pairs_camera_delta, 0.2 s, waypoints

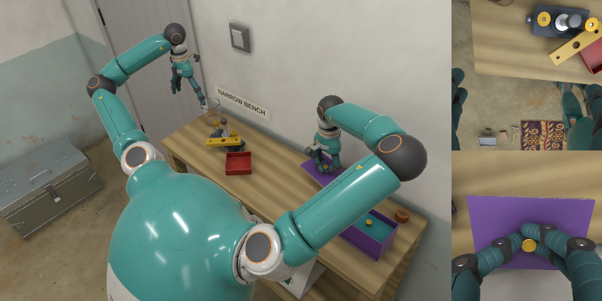R 315 55 1094, 13 72 68, -57 -51 65, 3, tips 0 -12 144, 12 2 144, -12 14 146. L -136 -204 1273, 12 73 67, 72 40 -57, 126, tips 0 75 145, 12 -74 147, -12 -74 147. Base. Camera 1812, -13 -74 -67

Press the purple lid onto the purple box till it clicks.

R: position x=+15 y=+3 z=-51 rotation rx=-0.4 ry=-2.2 rz=-2.0 grip=-3 thumb thumb_x=+0 thumb_y=+5 thumb_z=-2 index index_x=+0 index_y=+0 index_z=+0 middle middle_x=+0 middle_y=-9 middle_z=-3 | L: position x=+0 y=+0 z=+0 rotation rx=+0.0 ry=+0.0 rz=+0.0 | base forward=+0 left=+0 turn_left=+0.0
